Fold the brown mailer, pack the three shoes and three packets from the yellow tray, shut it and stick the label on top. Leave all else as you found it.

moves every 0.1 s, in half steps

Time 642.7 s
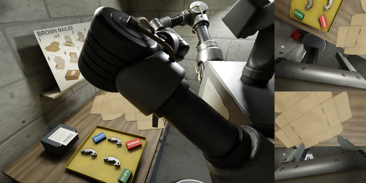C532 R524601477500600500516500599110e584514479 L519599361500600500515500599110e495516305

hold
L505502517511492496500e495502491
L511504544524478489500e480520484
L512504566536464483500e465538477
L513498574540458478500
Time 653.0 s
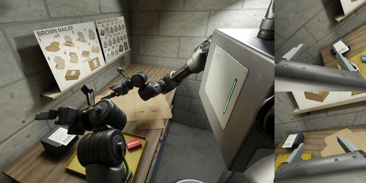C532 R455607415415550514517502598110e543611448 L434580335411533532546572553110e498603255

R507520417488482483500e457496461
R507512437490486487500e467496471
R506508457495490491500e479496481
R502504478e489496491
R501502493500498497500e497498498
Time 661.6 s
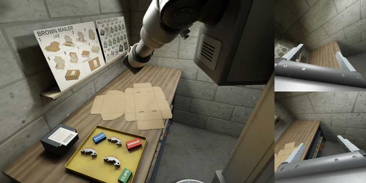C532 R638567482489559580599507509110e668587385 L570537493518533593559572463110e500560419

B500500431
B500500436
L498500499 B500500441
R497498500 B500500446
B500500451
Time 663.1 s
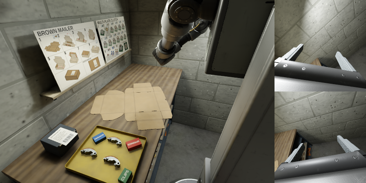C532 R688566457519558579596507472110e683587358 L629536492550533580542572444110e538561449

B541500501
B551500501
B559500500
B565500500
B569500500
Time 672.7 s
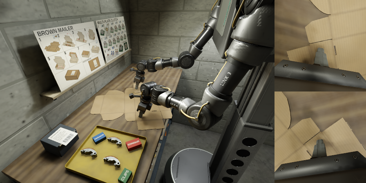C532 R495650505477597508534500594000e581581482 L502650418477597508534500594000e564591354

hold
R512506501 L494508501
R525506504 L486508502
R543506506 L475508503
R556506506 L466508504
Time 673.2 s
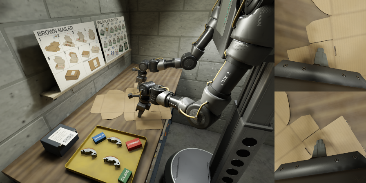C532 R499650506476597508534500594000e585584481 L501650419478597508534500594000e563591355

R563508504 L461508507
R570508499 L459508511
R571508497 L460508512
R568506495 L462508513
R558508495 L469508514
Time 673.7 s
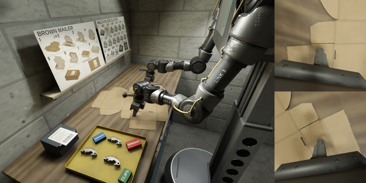C532 R515650505476597508534500594000e601590479 L492650421478597508534500594000e558589360

R545506495 L474508513
R527504498 L485504509
R510494503 L488496503500500500500
R493466528497500490500 L471468488498500493500
R481438554495500483500 L448438472496500486500
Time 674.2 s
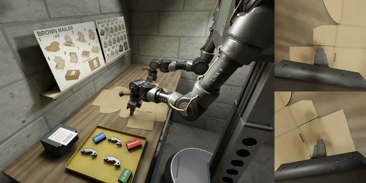C532 R519647508479598507534500594000e605591478 L487647421480598507534500594000e555588363

R468434576493500479500 L428432461494500482500
R467454578494500482500 L426454462494500485500
R478478554496500489500 L449480475496500489500
R490490525 L477492487
hold
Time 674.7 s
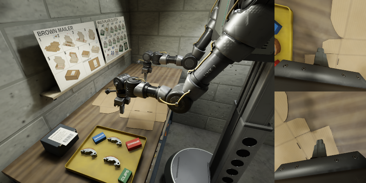C532 R513639520489599504534500594000e591585487 L475639415490599504534500594000e546583370

hold
hold
hold
hold
R497504500 L497502500
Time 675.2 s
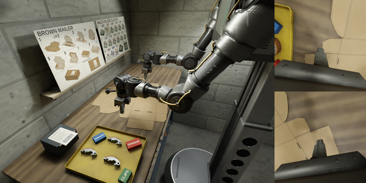C532 R513639520489599504534500594000e591585487 L475639415489599504534500594000e546583370

L500502500
hold
hold
R466520501498490493500 L504522495498490496500
R435542502497480488500 L509542492496480489500
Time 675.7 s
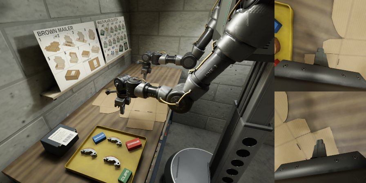C532 R510641520491600503531500595000e589584487 L476641414491600503531500595000e545583370

R421550504497478485500 L511552489496478486500
R431546504497480488500 L506546492497480488500
R442538503497482490500 L508540493499484489500
R464530500498488493500 L508532496498488493500
R487524497 L504526498
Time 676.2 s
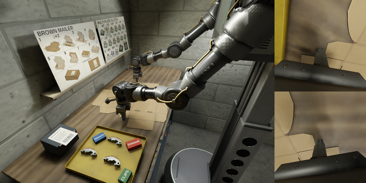C532 R496651521501600500517500599000e565567496 L478651413500600500517500599000e543580372

R500516497 L501516498
hold
hold
hold
R514504496 L514506498
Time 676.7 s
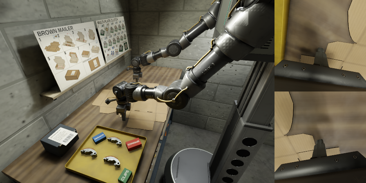C532 R496652521500600500517500599000e563565496 L478651413499600500517500599000e542580373

R529500492 L528502497
R546498487500504500500 L534500496500504497500
R556498488500508500500 L528500497500508497500
R558498487500512500500 L517500498500512500500
R556500488500514500500 L506500499500514500500
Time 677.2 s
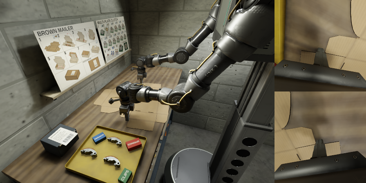C532 R507651518500600500522500597000e576577492 L483651412500600500522500597000e547583371

R550502488500514500500 L500500500500514500500
R543502491500512500500 L500500500500510500500
R528500494
R511500499 L500500500
R489500507 L486500502500502500500
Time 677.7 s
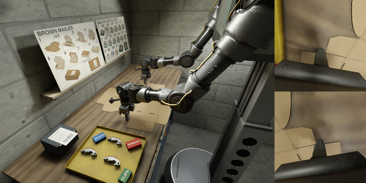C532 R514651517500600500529500596000e585583488 L483651412500600500528500596000e547583370

R474500513 L471500505
R476500511 L472500503
R488500506
hold
hold
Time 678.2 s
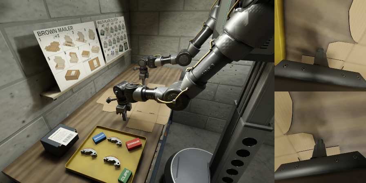C532 R510651519500600500529500596000e581580490 L479651413500600500529500596000e543581372

hold
hold
hold
hold
hold
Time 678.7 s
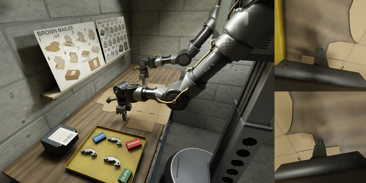C532 R510651519500600500529500596000e581580490 L479652413500600500529500596000e543581372

hold
hold
Le493498492
hold
R497500495 L502500504500498500500
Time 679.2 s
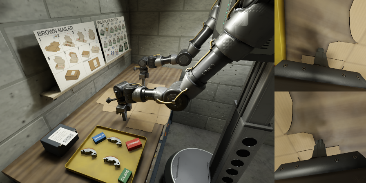C532 R510651519500600500529500596000e581580490 L479651413499600500529501596000e542581371

R491500488500498500500 L504500511
R491500488 L506500518
L506500518
L506494515
L503484510
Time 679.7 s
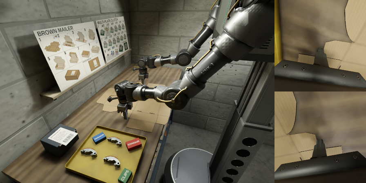C532 R509651517500600500528500596000e580580490 L480651416500600500528501596000e542580372

L503470510502500504500
L503462512503500510500
L508452522506500515500
L510446533506500518500
L516448551506500515500
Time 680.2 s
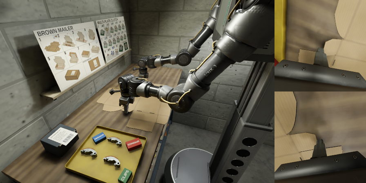C532 R509651518500600501528499596000e580580490 L481640420490599502527501596000e547583371

R498502496 L519456566504500514500
L522474579
L524498583
L520514574501500496500
L519528566499500492500
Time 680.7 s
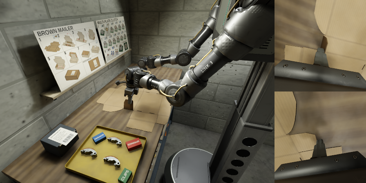C532 R509651517500600500528500596000e580580490 L486637437487599503527501596000e546581377

L515540552499500489500
L511550541498500486500
L507558526497500485500e466460547
L503560512497500485500
R498500496 L502544501497500490500
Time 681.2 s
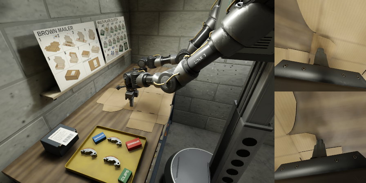C532 R509651517500600500528500596000e580580490 L488649444497600500527501596000e540572389

R497498490
R497492488
R496484486
R494474485499498504500
R493464479500498510500
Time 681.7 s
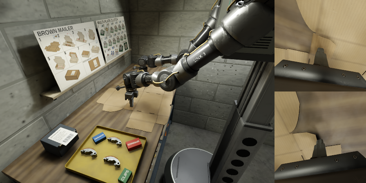C532 R509647516498600501528499596000e581580489 L488650444499600500527500596000e538570390

R489454471502500514500
R487448459502500517500
R483450444503498515500
R479460430502498514500
R476480420
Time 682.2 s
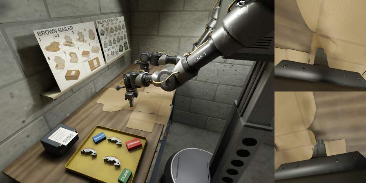C532 R506636505486599505528499596000e588585484 L488650444499600500527500596000e538570391

R475498422
R476514427497500498500
R478530434496500492500 L501512498498500499500
R484544446496500486500
R487552459495500483500
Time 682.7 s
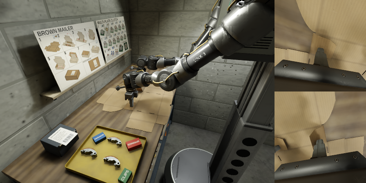C532 R501641490492600503528500596000e584583479 L488650444499600500527500596000e538570391

R491552473496500486500
R494546485496500486500
R498530496
R497510500 L501510498
R499480504502500507500 L501482496502500507500
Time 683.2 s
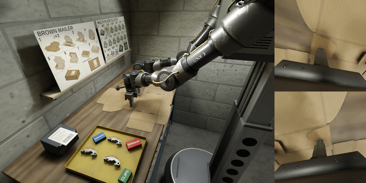C532 R501648487499600500528500596000e577579477 L488650444499600500527500596000e538570391

R501452511503500515500 L499448492505500517500
R509436530505500519500 L494424472505500522500
R516434548505500519500 L490424451505500522500
R521446567505500517500 L484444429505500517500
R527464572504500511500 L483464421503500510500
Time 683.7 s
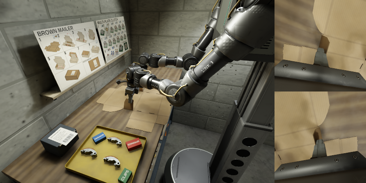C532 R503635497485599504528500596000e587585480 L486635435485599505527500596000e546581377

R560484565 L517484411501500506500
R603498548 L561498403
R639512528500500497500 L602512402498500499500
R651520515499500494500 L620518406498500493500
R650530504497500490500 L626528414496500489500
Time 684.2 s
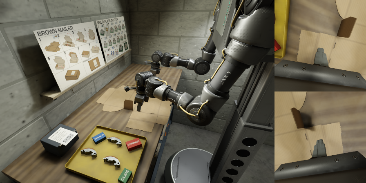C532 R530636506486599504528500596000e608591478 L503636414485599504527500596000e564590360

R644538501496500489500 L623536421496500489500
R639548498497500488500 L619548426496500489500
R631556496497500488500 L614554432497500488500
R593558495497500485500 L586556453496500486500
R552556495495500483500 L549554477495500483500
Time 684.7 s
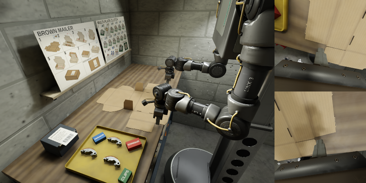C532 R559647505496600501528500596000e630593469 L528648399495600502527500596000e587593346

R514538498497500488500 L514538496
L500520503498500493500
hold
R502498497
hold
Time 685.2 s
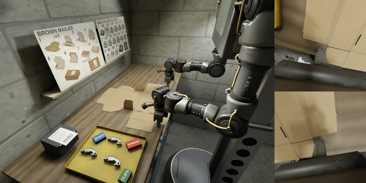C532 R560651505500600500528500596000e630593471 L529651399499600500527500596000e587593347

hold
R494504495498500499500 L498500506498500499500
R490506490 L497500510500502497500
R493504489 L500500516
R498502493 L505498517
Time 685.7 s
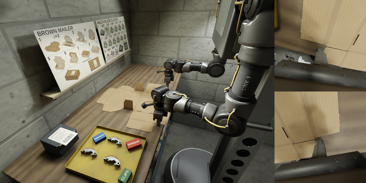C532 R559652503500600500528500596000e629593471 L529651401501600500528500596000e587593349

L504492514
L503484510
L501472508501500506500
L502462514503500510500
L506450525506500515500
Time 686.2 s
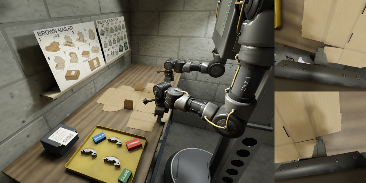C532 R559652503500600500528500596000e629593471 L530646403496600500528501596000e586593348

L510444536508500516500
L515448552506500515500
L518458568504500514500
L522478579
L524498585
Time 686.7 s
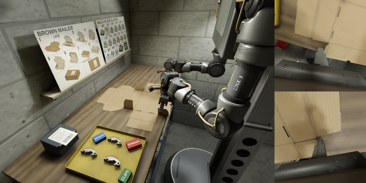C532 R559652503500600500528500596000e629593472 L534636416486599503528501596000e578593346

L520516574501500496500
L518528565500500490500
L514542550498500486500
L512550540497500485500
L507558523497500485500
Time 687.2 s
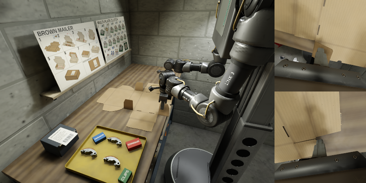C532 R559652503500600500528500596000e629593471 L537644429495600501528501596000e576592359

L503558512497500485500
R498502493 L500542503
R497500488 L500520500
R496494486
R494484485
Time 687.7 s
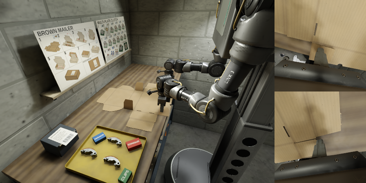C532 R559651503500600501528499596000e630593472 L538650430500600500528500596000e576592363

R494472482499498504500
R492462478500498510500
R489452469500498516500
R486446456502498517500
R481448440502498517500
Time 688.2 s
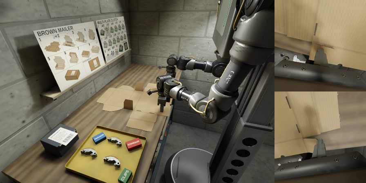C532 R558640498491599504528499596000e634593470 L538650430500600500528500596000e576592363

R477460426500498513500
R474480416
R473498421
R476514430497500498500
R480530438496500492500
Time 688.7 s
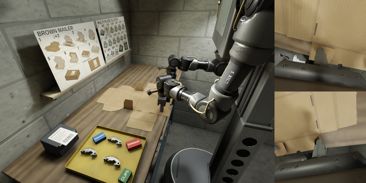C532 R552638481488599504528500596000e637592475 L538650430500600500528500596000e576592363

R482544448494500488500
R487550459494500485500
R491550473494500485500
R494544485496500486500
R497528495
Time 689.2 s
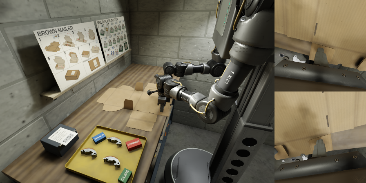C532 R550648473499600500528500596000e629593473 L538650430500600500528500596000e576592363

R500508500 L500506500
R501476506502498507500 L498476496501500508500
R503450512503498515500 L497444490505500517500
R508434532507500521500 L492424471505500522500
R517436549505500519500 L488430450507500521500
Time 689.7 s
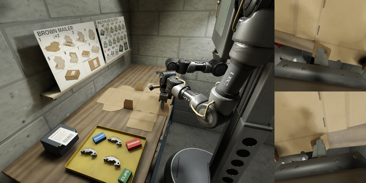C532 R551640477490599503527500596000e633593475 L537640427490599502528500596000e575592357

R521450567506500515500 L482448430505500517500
R520466569503500510500 L480464428503500510500
R512484550 L484482449501500506500
R506494525 L492492478
R501500506502500501500
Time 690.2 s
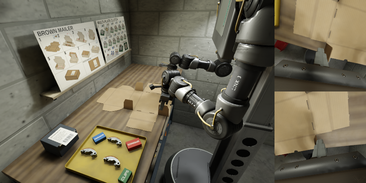C532 R554634488484599504527501596000e638592471 L534634416484599505528500596000e577593345

hold
L500500500
hold
hold
hold
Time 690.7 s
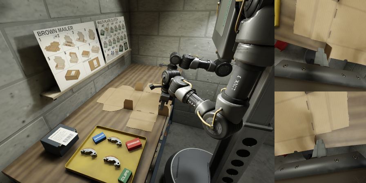C532 R554634488483599504527500596000e639592472 L533634416483599505528500596000e576593345

R501500498
hold
hold
R461504520500500497500 L525506491
R422508538498502496529 L549512483
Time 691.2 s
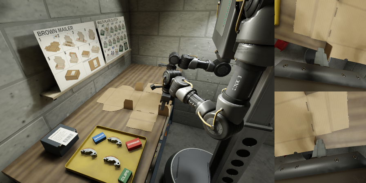C532 R550634490484599504527500596000e637592473 L536634415483599505528500596000e577593344

R391514526500502500500 L565518475
R388522493502500507540 L564518477
R394530460506500515540 L563522488502502501500
R406536439505500519540 L559522509502502504500
R428544423503500512540 L536522531
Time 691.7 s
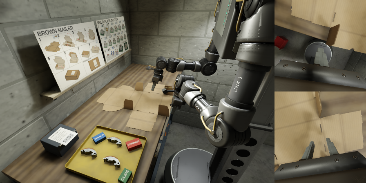C532 R526641484477597507528500596048e617593478 L551639413481598505529500596000e574591333

R446548420501500506540 L514518544500500503500
R464544429500500503540 L498512534
R478534447499500502531 L498504516
R491526470
R500522484
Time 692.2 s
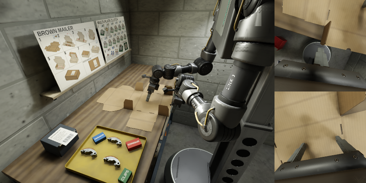C532 R519650472476597507528500596100e609592478 L551641418481598505528500596000e570591338

R501520496
R500520500
hold
hold
L496502502500500500500
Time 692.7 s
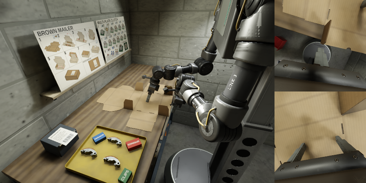C532 R519650471475597507528500596100e609591477 L552641418481598506528500596000e570591338

hold
hold
L486500504
L475498509
L471490511
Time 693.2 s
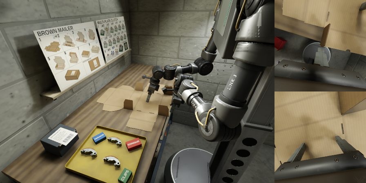C532 R519650471475597507528500596100e609591477 L549641419480598506528500596000e570591339

L475482509
L473476509
L467474510
L453472514
L444472517
